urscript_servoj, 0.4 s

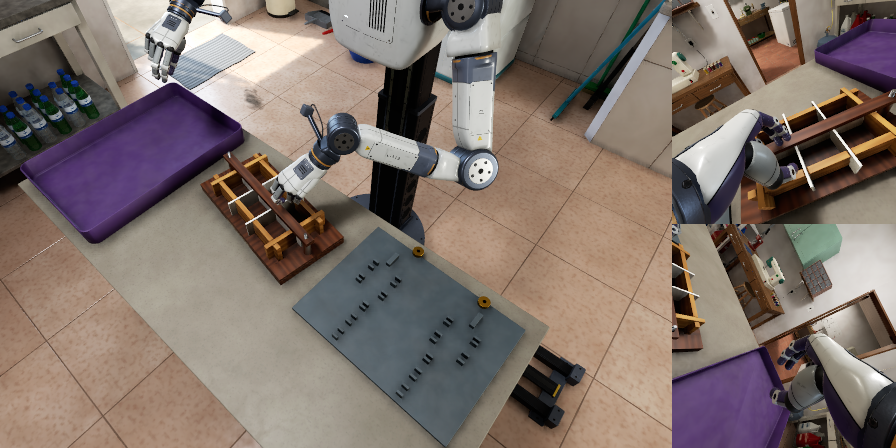R joints 43 98 -57 131 39 -26 31, 485 -365 286, 45 -15 -88, 79 53 31, 37, tips 15 21 124, 24 72 125, 6 73 125, -10 40 66, -21 39 60. L joints 18 27 -39 119 22 -72 47, 478 49 127, -2 -32 -95, -99 16 -3, 36, tips 15 -22 124, 24 -73 125, 6 -73 125, -10 -40 62, -21 -39 57. Torso joints 844. Base. Camera 907 588 905, -44 -40 -80, -66 75 -1
servoj([0.7474, 1.7128, -1.0033, 2.2778, 0.6749, -0.4452, 0.5338]) # right
rq_move(157) # right
set_thumb([0.015, 0.021, 0.124]) # right
set_index([0.024, 0.072, 0.125]) # right
set_middle([0.006, 0.073, 0.125]) # right
set_ring([-0.010, 0.040, 0.066]) # right
set_little([-0.021, 0.039, 0.060]) # right
servoj([0.3208, 0.4760, -0.6879, 2.0777, 0.3855, -1.2555, 0.8182]) # left
rq_move(160) # left
set_thumb([0.015, -0.022, 0.124]) # left
set_index([0.024, -0.073, 0.125]) # left
set_middle([0.006, -0.073, 0.125]) # left
set_ring([-0.010, -0.040, 0.062]) # left
set_little([-0.021, -0.039, 0.057]) # left
set_torso([0.844])
set_base([0.000, 0.000, 0.0000])

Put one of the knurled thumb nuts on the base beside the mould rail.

servoj([0.7481, 1.7134, -1.0024, 2.2801, 0.6752, -0.4482, 0.5340]) # right
rq_move(156) # right
set_thumb([0.014, 0.021, 0.124]) # right
set_index([0.024, 0.073, 0.125]) # right
set_middle([0.006, 0.072, 0.125]) # right
set_little([-0.021, 0.039, 0.059]) # right
servoj([0.1767, 0.7683, -0.5722, 2.2469, 0.4926, -1.1981, 0.7926]) # left
rq_move(158) # left
set_thumb([0.015, -0.021, 0.125]) # left
set_ring([-0.010, -0.039, 0.064]) # left
set_little([-0.021, -0.039, 0.060]) # left
set_base([0.000, 0.000, -0.0002])
